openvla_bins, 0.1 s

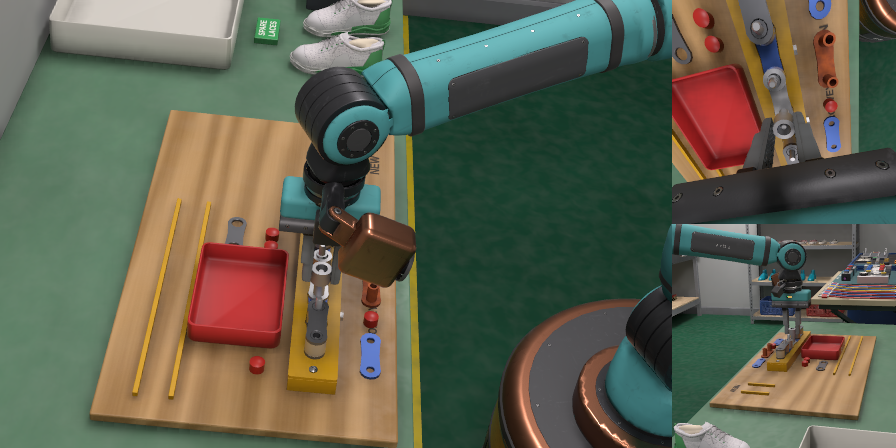R -17 56 1339, -11 77 63, 99 11 4, 23. Camera 972, 10 -77 -63

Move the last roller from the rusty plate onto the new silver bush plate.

128 131 131 128 128 128 0
